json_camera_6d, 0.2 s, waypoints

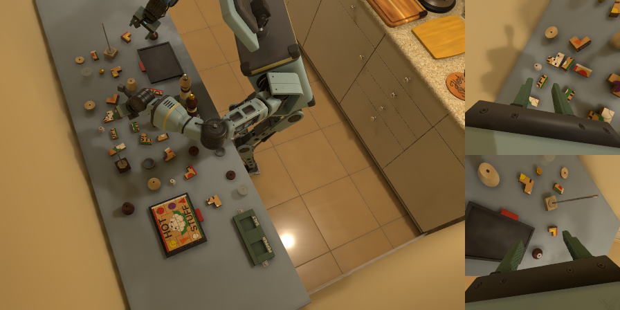R -436 -585 1689, -55 19 81, -73 -57 -36, 78. L -486 -172 1551, -66 21 72, 63 -36 69, 39. Base. Camera 1514, 10 -43 -90
{"right": {"position": [-0.436, -0.585, 1.689], "rotation": [-0.397, 0.795, -0.459, -0.734, -0.575, -0.361], "gripper": 0.078}, "left": {"position": [-0.486, -0.172, 1.551], "rotation": [-0.405, -0.908, -0.106, 0.629, -0.361, 0.689], "gripper": 0.039}, "base": [0.000, 0.000, 0.000]}

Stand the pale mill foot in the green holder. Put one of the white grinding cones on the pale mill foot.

{"right": {"position": [-0.470, -0.578, 1.709], "rotation": [-0.602, 0.555, -0.574, -0.518, -0.819, -0.248], "gripper": 0.078}, "left": {"position": [-0.522, -0.161, 1.575], "rotation": [-0.514, -0.770, -0.378, 0.441, -0.615, 0.653], "gripper": 0.039}, "base": [0.000, 0.000, 0.000]}
